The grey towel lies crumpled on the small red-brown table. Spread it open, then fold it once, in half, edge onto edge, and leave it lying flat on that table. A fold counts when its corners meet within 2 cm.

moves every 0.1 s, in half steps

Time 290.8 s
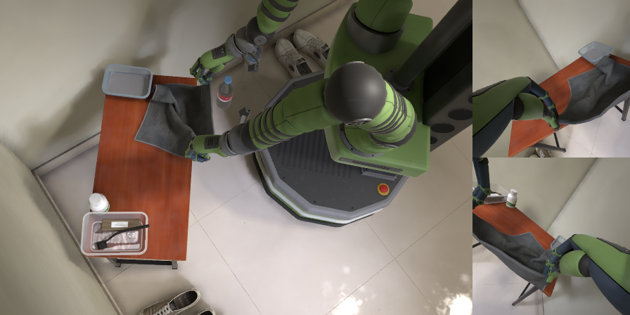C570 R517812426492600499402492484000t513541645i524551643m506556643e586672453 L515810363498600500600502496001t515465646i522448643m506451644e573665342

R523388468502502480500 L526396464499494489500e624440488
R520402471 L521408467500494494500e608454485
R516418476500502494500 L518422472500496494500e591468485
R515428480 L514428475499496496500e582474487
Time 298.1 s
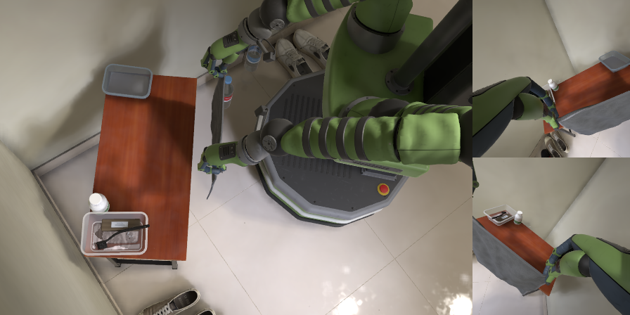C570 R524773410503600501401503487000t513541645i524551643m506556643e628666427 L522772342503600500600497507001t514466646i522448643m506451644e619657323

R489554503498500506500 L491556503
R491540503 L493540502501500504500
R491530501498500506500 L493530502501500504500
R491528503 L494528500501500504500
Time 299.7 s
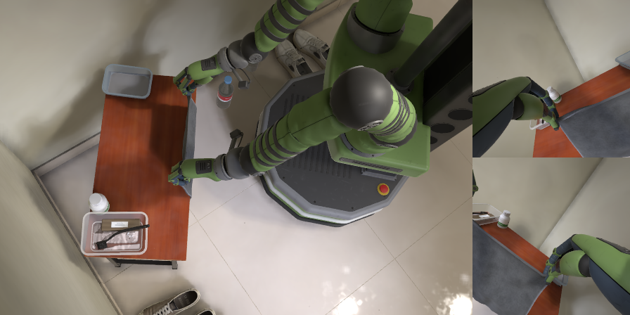C570 R501804411472596497405472487000t513541645i524551643m506556643e588678438 L499804343472596497596528507001t515465646i523448643m506451644e570668341

R391594505492500552500 L391596506498500552500
R391590505491500547500 L393592505497500549500
R396582504493498540500 L396582504497500541500
R399570505495498528500e433624485 L402568504497500528500
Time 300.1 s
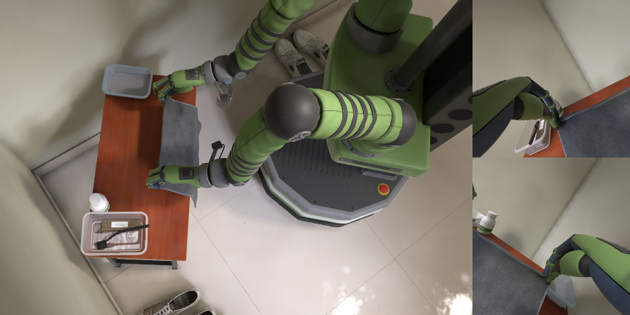C570 R483818411449586494415449489000t513541645i524551643m506557643e572698435 L481818344449586497586551506001t515465646i523448643m506450644e547690343

R404554504i497488496 L406552503498500518500
R408544504497500510500 L410540504
R410536504t503519497i497488495 L411534503
R410536504m500494498 L411532501
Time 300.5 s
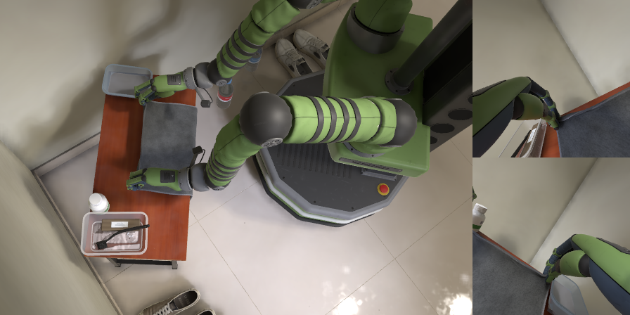C570 R468826411444582492419443489000t513541645i523551644m506556644e565712435 L466826344443582496582557506001t515465646i523448643m506450644e539703345

R411532503 L411532501
R413532503 L413532501
R417532502 L417530502
R425528503 L425526503
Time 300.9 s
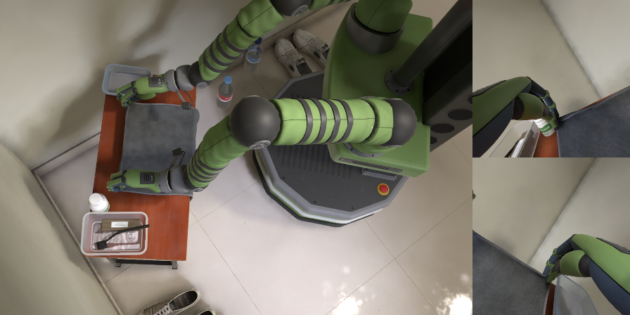C570 R455831411443582492419443490000t513541645i523551644m506556644e560723437 L453831344443582496582557506001t515465646i523448643m506450644e535710347

R440522504 L442520504
R459512503 L460512502
R478506503
hold
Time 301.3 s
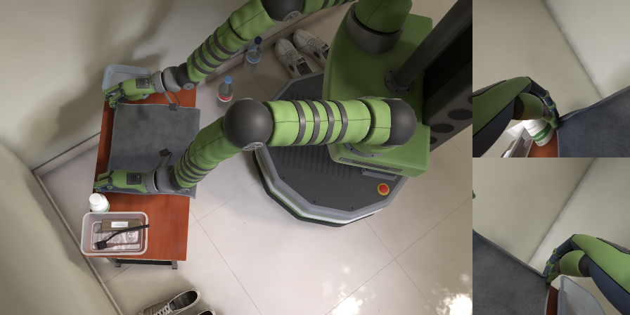C570 R446834412443582492419443490000t513541645i523551644m506556644e557731439 L445834344443582496582557506001t515465646i523448643m506450644e533715348

hold
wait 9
Rt503516498i498490496 L499496502t501484498i498508496m500507496
R502496501t503503501i499497498m500498499 L499494502t501495500i499502498m500500498
R502492501t502487502i499506500m500503500 L499492502t500509501i500494500m500492499
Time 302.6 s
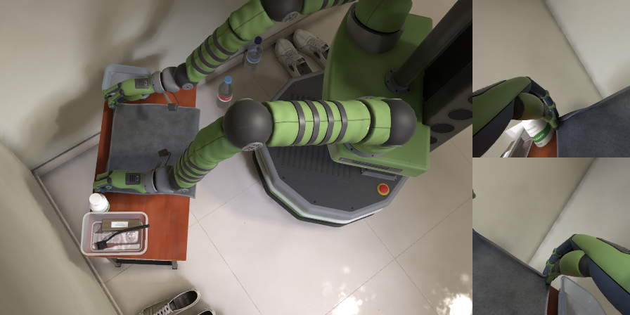C570 R446835412443582492419442490000t513541645i524551644m506556644e557731439 L444834344443582496582557506002t515465646i523447643m506449644e533716348

R502490501t502480501i499510500m501504500 L502490501t500514501i500492501m500490500
R502488501t502480500i500509500m501505500 L502488501t500515500i500492501m501490500
R502488501t500490500m500502500 L502488501t500508500i500496501m500496500
Rt500497500i500501500 Lt500502500i500499500m500499500
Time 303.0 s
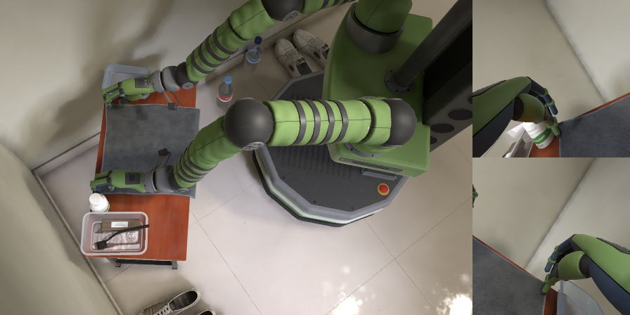C570 R446833412443582492419442490024t515522647i523561644m506561644e557730439 L444833344443582496582558506025t515479647i523439644m506439644e533715348

R502492501 L502490501
Rt500501500
hold
L501496503
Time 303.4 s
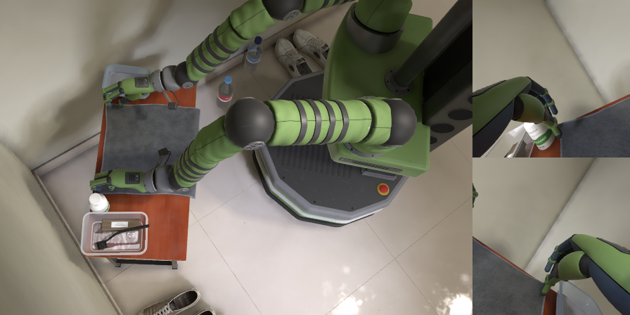C570 R446833412443582492419442490025t515521647i523561644m506561644e557730439 L444832344443582496582558506026t515479647i523439644m506439644e533714348

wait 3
R501486503 L502488501
R502476501 L502476501
R508456501 L508456501
R521444500 L521444500
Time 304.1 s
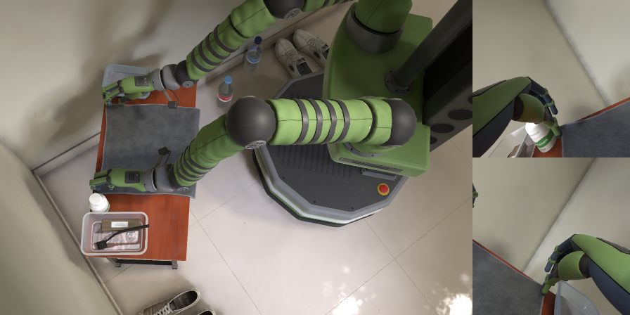C570 R446830412443582492419442490025t515521647i523561644m506561644e557727439 L444830344443582496582558506026t515479647i523439644m506439644e534712348

R548446501 L549446499e523444501
R580458501 L580458499
R612476499 L613476497
R636488496e544432468 L635490498
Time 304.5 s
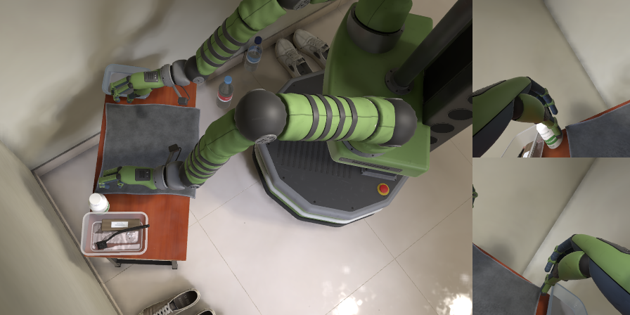C570 R456823412443582492419442490025t515521647i523561644m506561644e561716438 L454823344442582496581558506026t515479647i523439644m506439644e538703347

R649496496 L648498498
R655500496 L652500497
R656502498 L654502498
R656504498502500501500 L654504498
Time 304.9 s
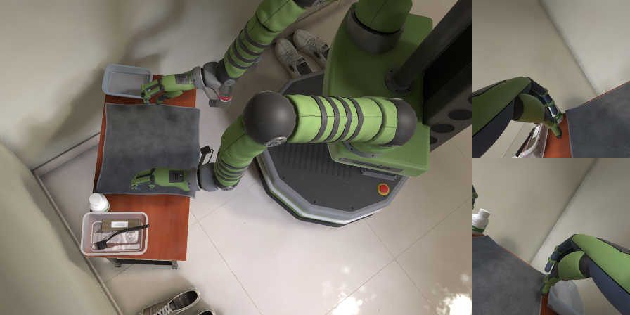C570 R475823411443581492419442490025t515521647i523561644m506561644e568707433 L474823343442582496581558506026t515479647i523439644m506439644e541699344

R655512502501500504500 L655512496501504504500
R652520503499500510500 L652520493499506510500
R647534508498498518500e529540436 L646532491500512519500
R638542509496498524500 L638540488500514525500
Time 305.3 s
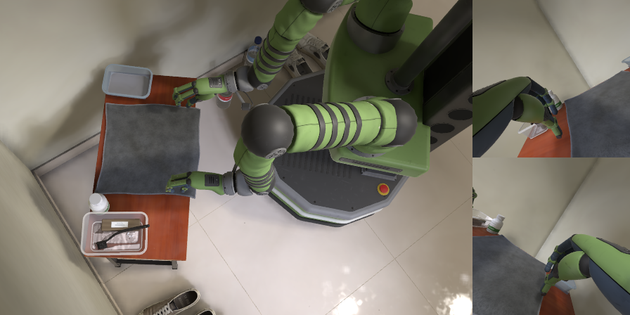C570 R499825411440580492421440490025t515521647i523561644m506561644e574706426 L497825343440580497580560504026t515479647i523439644m506439644e539705338

R615540510498498525500 L615540489500514525500
R585532511498498520500 L587534492500512521500
R551520506 L552520496499508515500e490578467
R526510504
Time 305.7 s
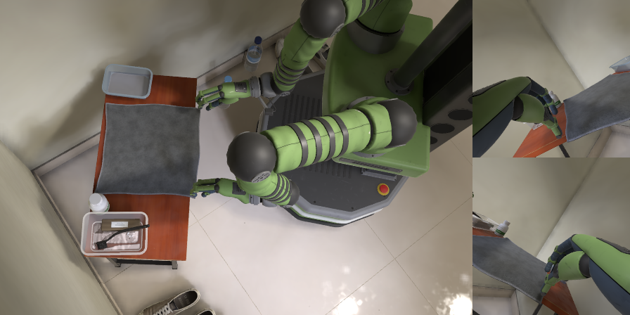C570 R516831412431572490429430489025t515521647i523561644m506561644e576716418 L514831341430572501572570498026t515479647i523439644m506439644e535724332

hold
R504500501499500502500
hold
hold
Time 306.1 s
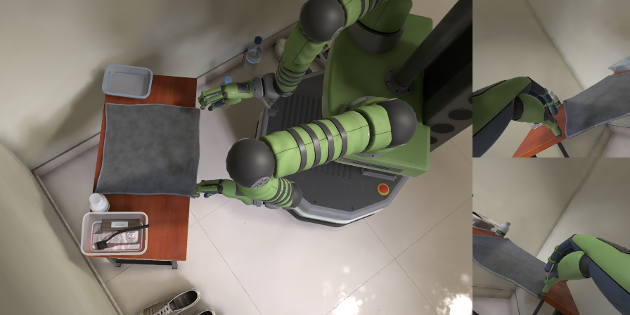C570 R517831412430571489430429490025t515521647i523561644m506561644e576717417 L515831341429570502570571498026t515479647i523439644m506439644e535726330

hold
R493510502 L494510504e503506484
R486522504 L486522510e507516473
R475540506 L476540515e513532454
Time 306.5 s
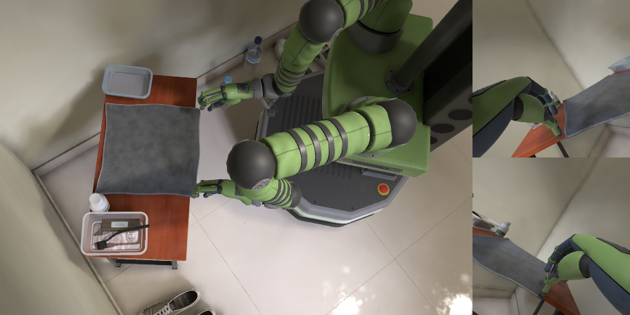C570 R516832412430570489430429490025t515521647i523561644m506561644e576719417 L515832341429570502570571498026t515479647i523439644m506439644e535726329

R470552509 L470552520e509544459
R474554508 L475554517e503548472
R484550505 L483548513
R492538504 L494538506
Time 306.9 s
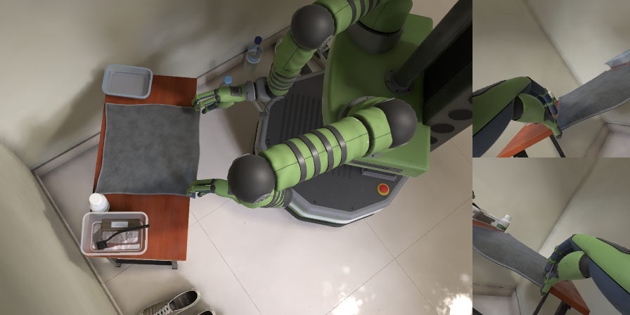C570 R512840413430570489430429490025t515521647i523561644m506561644e573727417 L510840344429570502570571498026t515479647i523439644m506439644e536733324

R497526501 L497526503
hold
R502506501
R502502501
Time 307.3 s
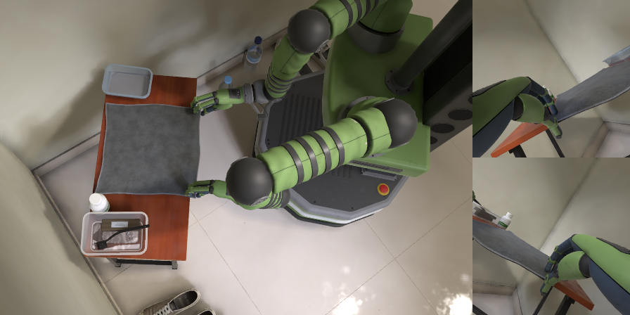C570 R512844413430570489430429490025t515521647i523561644m506561644e572730417 L510844344429570502570571498026t515479647i523439644m506439644e536737324

L502500501
hold
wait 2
Rt500503500i500497500m500497500 Lt500498500i500503500m500503500
Rt500505500i500495500m500495500 Lt500496500i500505500m500505500
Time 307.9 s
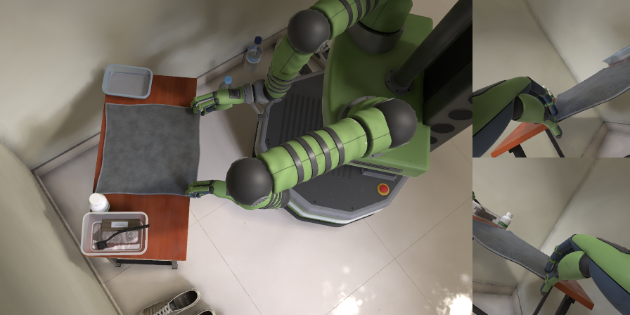C570 R512844413430570489430429490023t515522647i523560644m506561644e572730417 L510844344429570502570571498024t515478647i523440644m506439644e536737324

Rt500505500i500495500 Lt500496500i500505500m500506500
Rt500505500i500495500m500494500 Lt500496500i500506500m500506500
Rt500504500i500494500m500499500 Lt500496499i500506499m500502499
Rt500504499i500493499m500500499 Lt500496500i500507500
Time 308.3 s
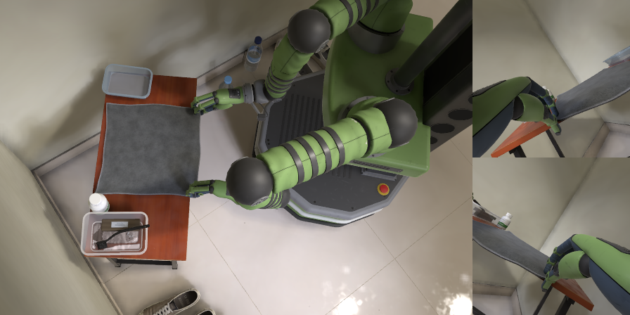C570 R512843413429570489431429490015t515528647i523557645m506559645e572730417 L510843344429570502570571498016t515474647i523443645m506442645e536737324

Rt500504499i500498499 Lt500496499i500502499
Rt500505500 Lt500495500
Rt499505499 Lt500495500
Rt499505499 Lt500495499
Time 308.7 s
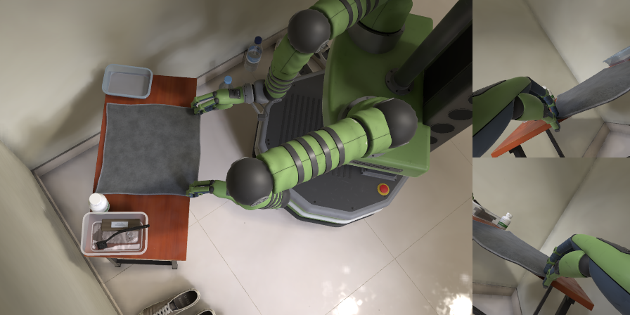C570 R512844413429570489431429490008t515535646i524557644m506559644e572730417 L510844344429570502570571498010t515468646i524443644m506442644e536737324

Rt500504499
Rt500505499 Lt500496499
Rt500503500i499496499m500498500 Lt500495499
Rt501510499i498491497m500496498 Lt499495499
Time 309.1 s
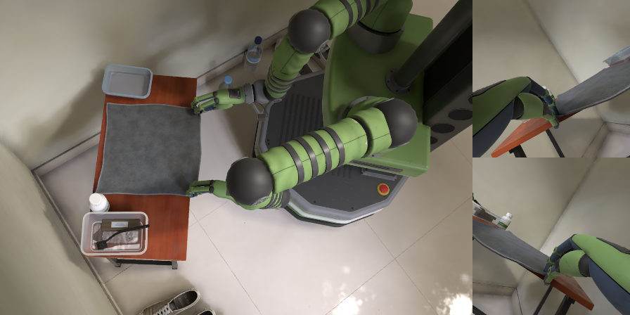C570 R512844413430570489431429490003t515540645i523557644m506559644e572730417 L510844344429570502570571498004t516461645i524443644m506442644e536737324

Rt501516498i498487496m500493498 Lt500497500i499504499m500502500
Rt501518497i498486495m500493497 Lt500491499i498510497m500505498
Lt501483497i498514495m500507497
Ri498486495m500494498 Lt501482497i498514494m500507497
Rt501516497 Li497514495m500507498
R501502503 L501500503t501483497
R499500502i497486495 L499498502
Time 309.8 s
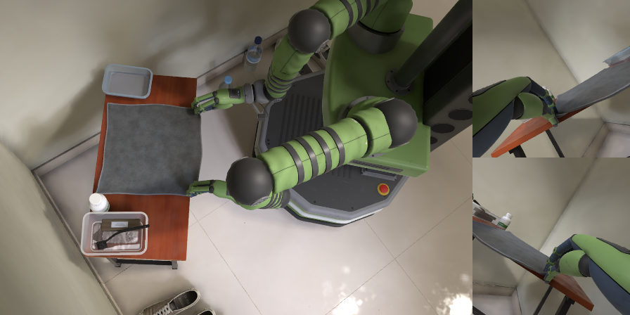C570 R512843413429570489431429490000t515543645i524556644m507557643e572730417 L510843344429570502570571498000t515458645i523444644m506444643e536737324

R497498501m499493498 L497496501i498514495
R497496501 L497494501
R497494501t501517497 L497492501t502482497i498514495
R496494501i498486495 L497492501m499507498
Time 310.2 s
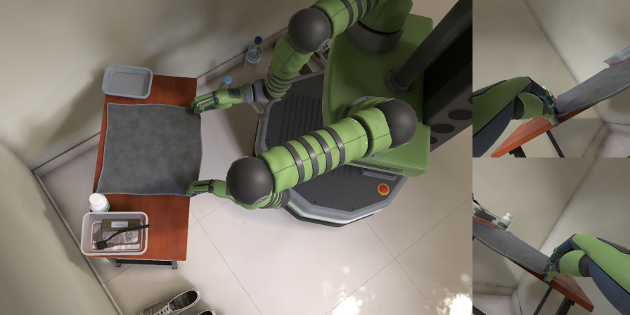C570 R511843413430570489430429490000t515542645i523555644m506556644e572729417 L510843344429570502570571498000t515459645i524445644m506444644e536736324

R496492501 L496490501
R496490501 L496490501
R496490501 L496490501
L497492501
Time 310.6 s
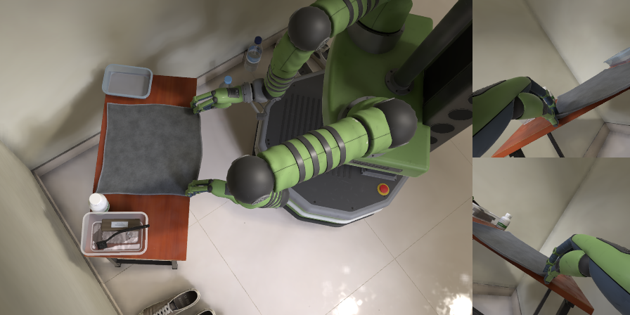C570 R511842413430571489430429490000t515542645i524554644m506555644e572728417 L509842344429571502571571498000t515459645i524445644m505445644e536734324

R498494499
hold
hold
hold
R496486501 L496484501
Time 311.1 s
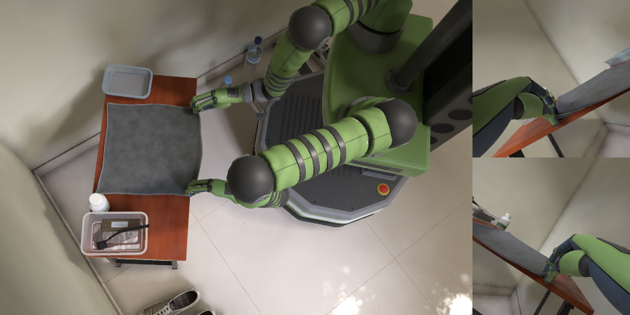C570 R510841413430571489430429490000t515542645i524554644m506555644e572728418 L509841344429570502570571498000t515459645i524445644m505445644e536734324

R489472501 L487470502
R475446500 L474446502
R462426500 L460426502
R445412501 L445412501
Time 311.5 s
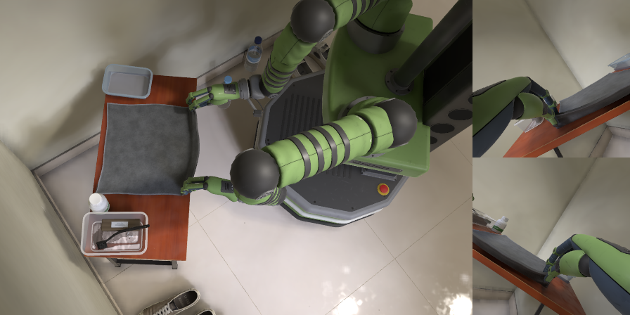C570 R506834413430570489430429490000t515542645i524554644m506555644e572722419 L504834344429571502570571498000t515459645i524445644m505445644e537726325

R432408501 L430408500
R420416501501500496500 L417414502501498498500
R407424501500502494500 L406424503500496494500
R395438499502502486500 L394438503501492485500
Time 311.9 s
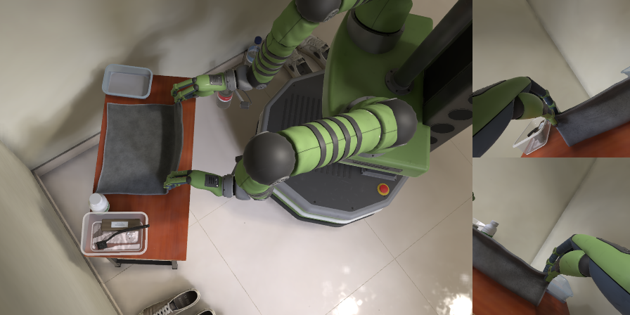C570 R496823413431571490429430490000t515542645i524554644m506555644e573710425 L494823344430571502571570499000t515459645i524445644m505445644e542709327

R387452499502502480500e491452547 L386452503500488479500
R382470500504502476500 L381468503500486475500
R382486500504502476500 L379486503499486477500
R384506500 L381504503500490481500
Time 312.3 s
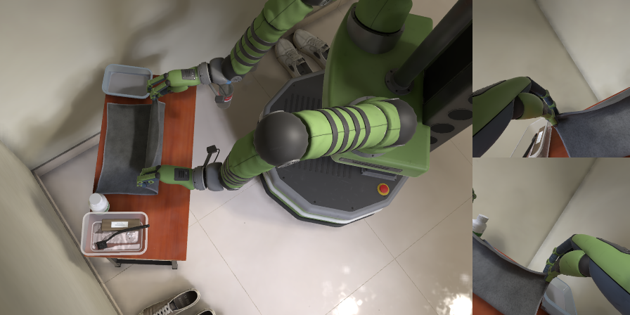C570 R476818413440580492421440489000t515542645i524554644m506555644e571704432 L474818344440580497580560504000t515459645i524445644m505446644e545698333

R386522501501500490500 L386522503
R395538499 L394536501
R405546501 L405544503
R420548501 L417548502500498500500
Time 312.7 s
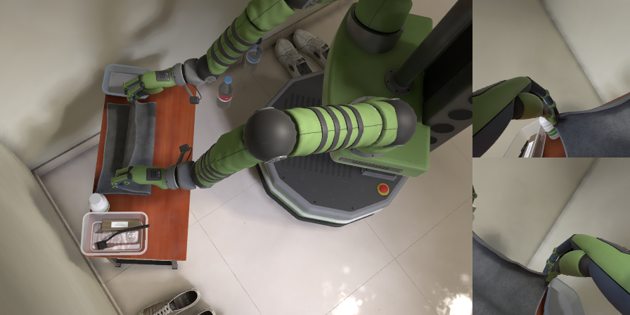C570 R460824412443582493419443489000t515542645i524554644m506555644e564713436 L457824344443582496582557505000t515459645i524445644m505446644e541702337

R434550502 L430548502
R445548501 L442546502
R454548500 L451544501
R465538499 L462536500
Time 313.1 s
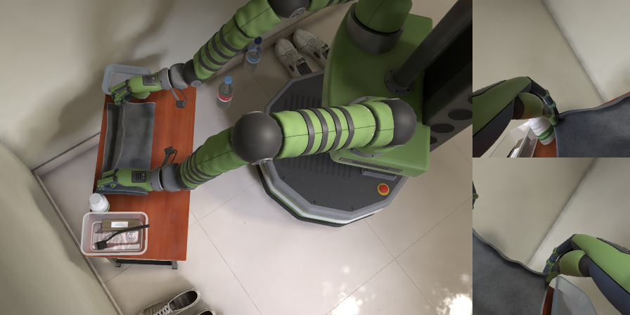C570 R451831412443582492419443489000t515542645i524554644m506555644e559724437 L448831345443582496582557506000t515459645i524445644m505446644e536712339

R475528500 L473528500
R485514501 L485516501
hold
L497500501
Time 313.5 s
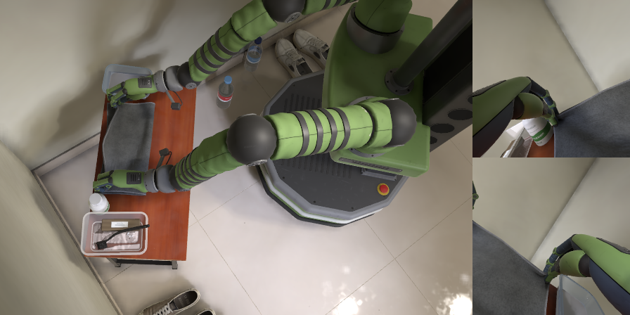C570 R448834412443582492419442489000t515542645i524554644m506555644e558730438 L445834345443582496582557506000t515459645i524445644m505446644e534716339

hold
R502500501
hold
hold
hold
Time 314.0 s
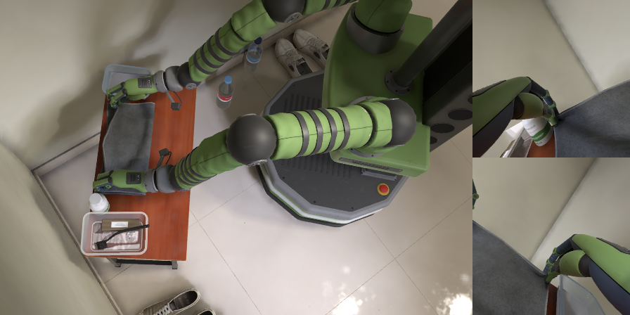C570 R448835412443582492419442489000t515542645i524554644m506555644e558730438 L445834345443582496582557506000t515459645i524445644m505446644e534716340

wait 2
R499496502 L500496500
R496496501 L497496501
R491496501 L494496500
R487498502 L491498501
R489498503 L491498501
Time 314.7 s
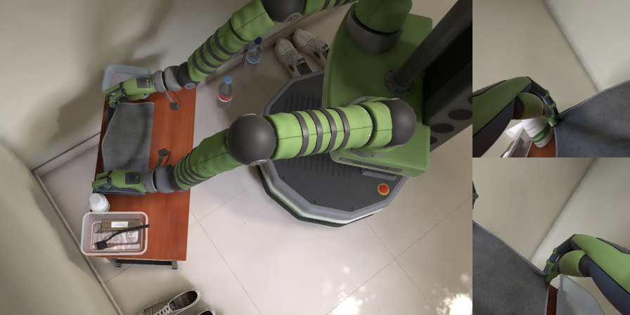C570 R447835412443582492419442489000t515542645i524554644m506555644e557731438 L444834344443582496582557506000t515459645i524445644m505446644e534717340

R489498501 L493498502
L496496501
hold
hold
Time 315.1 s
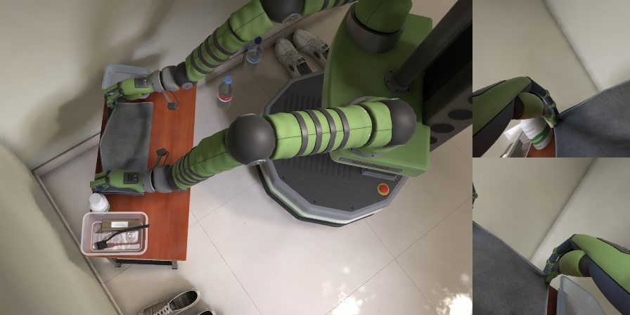C570 R445835412443582492419442489000t515542645i524554644m506555644e557732439 L443834345443582496582557506000t515459645i524445644m505446644e534717340

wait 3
R502496501
R502494501t501509499i498492496m500497498 L502496501t501490499i498509496m501503498
R502492501t500492501i499500498m500502499 L502494501t500507501i499500498m501497499
R502490501t500481501i499506499m500506500 L502490501t500518501i499495499m500494500
R501490503t500479501i499507500 L501488503t500520501i499494500m500494500
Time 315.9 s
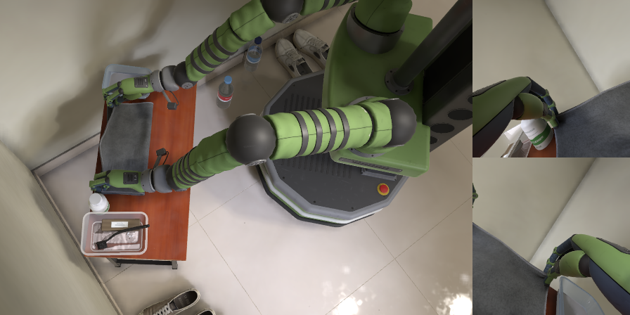C570 R445834412443582492419442489008t515534646i523555643m506557643e557731439 L443834344443582496582557506008t515467646i523444643m506443643e534717340

R501490503 L501488503i500494501m500496501
Rt500494500 Lt500506500i500498500
R502494501t500499500 L502492501t500501500
hold
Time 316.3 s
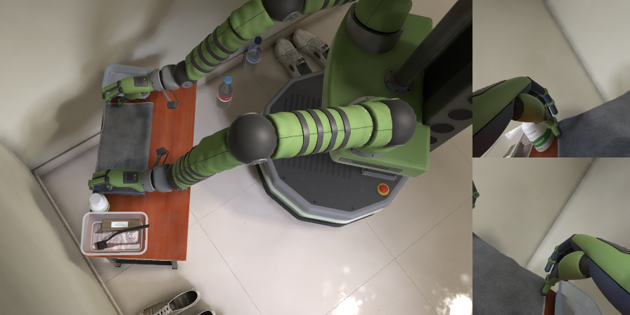C570 R445833413443582492419442489025t515521647i523561644m506561643e557730439 L443833345443582496582557506025t515479647i523439643m506439644e535716340

R502496501
hold
hold
R506486502 L504486501
R512474502 L510474501
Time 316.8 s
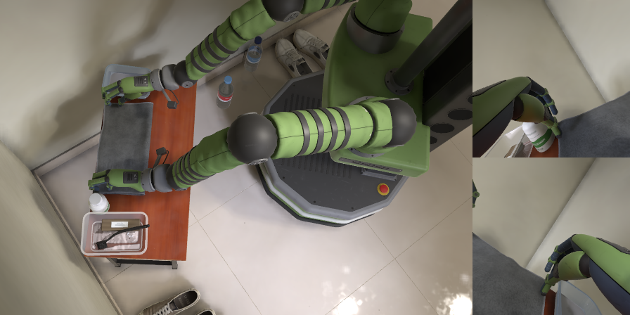C570 R446832413443582492419442489025t515521647i523561644m506561644e557730439 L443832344443582496582557506025t515479647i523439643m506439644e535715340

R525452500 L525454500
R542438501 L543438497500502500500
R566434503e534412486 L569436495500506500500
R593440505 L594440491500508500500
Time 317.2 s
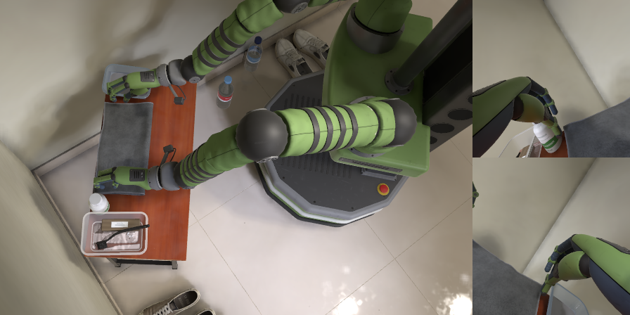C570 R452824412443582492419442489025t515521647i523561644m506561644e560720438 L450824344443582496582557505025t515479647i523439643m506439644e538707338

R615452508500498500500 L618452488500510500500
R632462509 L633462486500512500500
R639468512501496498500 L642468485500514500500
R644470511501496498500 L644470484500514500500
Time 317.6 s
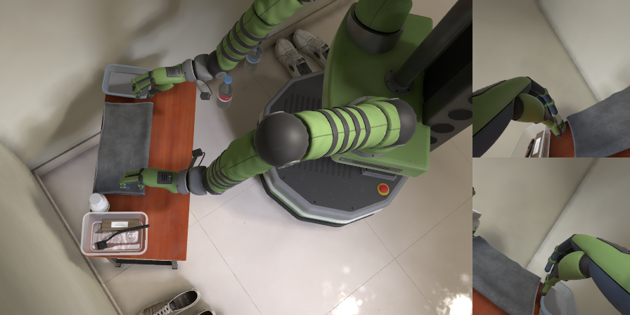C570 R469819414443581492419442488025t515521647i523561644m506561644e567706436 L467818342442582499582558501025t515479647i523439643m506439644e546697333

R646470512501496498500 L646470484500514500500
R646470510500496500500 L644470484500514500500
R642470510500496500500 L642470485500512500500
R632472509500496500500e549448486 L633472485500512500500
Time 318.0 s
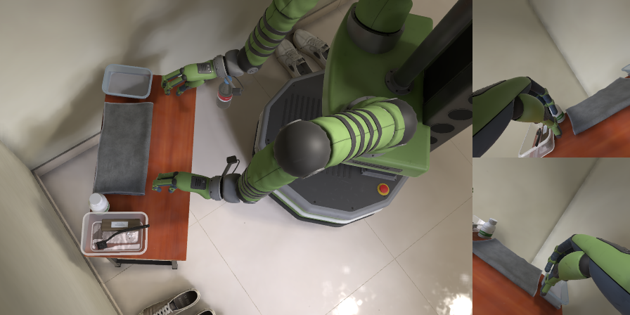C570 R493814415443582490420442486025t515521647i523561644m506561644e574695435 L491814339442582503581558494025t515479647i523439643m506439644e554691326

R609478508e542460486 L611476490502510501500
R582484508e531472489 L583482491501508498500
R549490505e519484494 L550490495
R526494504
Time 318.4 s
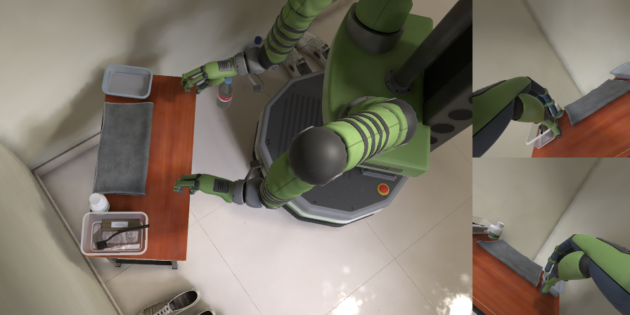C570 R506811416443582490420442485025t515521647i523561644m506561644e580690433 L504811338443582506581557491025t515479647i523439643m506439644e559687322

L511496499500502500500
hold
hold
hold
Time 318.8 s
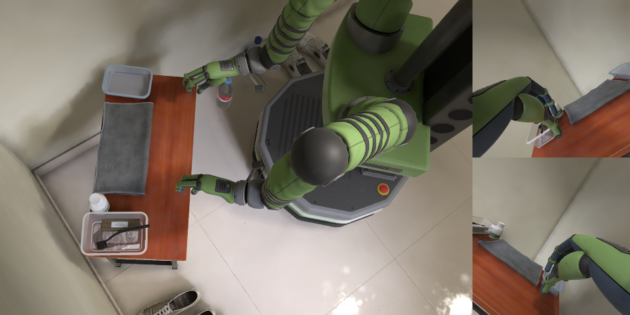C570 R506811416443582490420442485025t515521647i523561644m506561644e580689433 L505811338443582507581557490025t515479647i523439643m506439644e560687321

hold
hold
hold
hold
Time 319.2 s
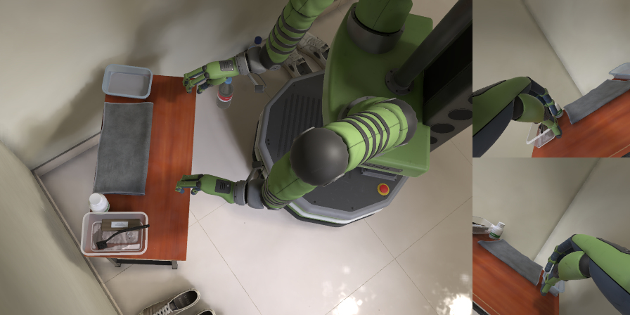C570 R506811416443582490420442485025t515521647i523561644m506561644e580689433 L504811338443582507581557490025t515479647i523439643m506439644e560687321

hold
hold
hold
hold
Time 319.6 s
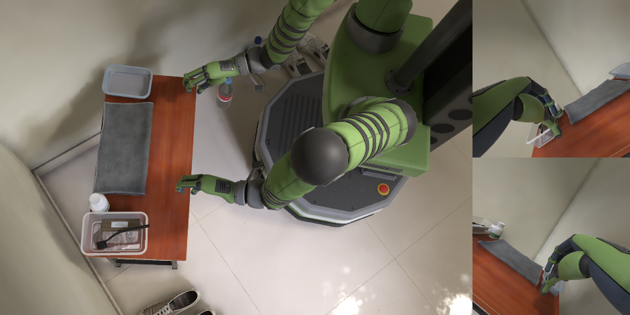C570 R506811416443582490420442485025t515521647i523561644m506561644e580689433 L504811338443582507581557490025t515479647i523439643m506439644e560687321

done
